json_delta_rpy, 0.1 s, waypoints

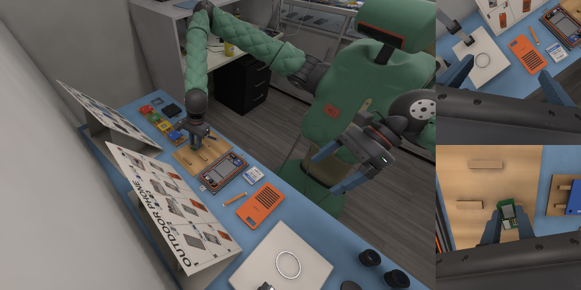R 648 -353 850, 17 1 -98, 28 -96 4, 25. L 553 113 1067, 62 -27 -73, -65 -70 -30, 110. Base. Camera 914 156 1483, -40 -52 -75, -77 64 -4

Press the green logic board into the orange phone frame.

{"right": {"position": {"x": 1.0, "y": 0.3, "z": -2.7}, "rotation": {"roll": -0.1, "pitch": 0.2, "yaw": -0.3}}, "left": {"position": {"x": -0.1, "y": 0.6, "z": 0.0}, "rotation": {"roll": -0.1, "pitch": 0.2, "yaw": 0.1}}}
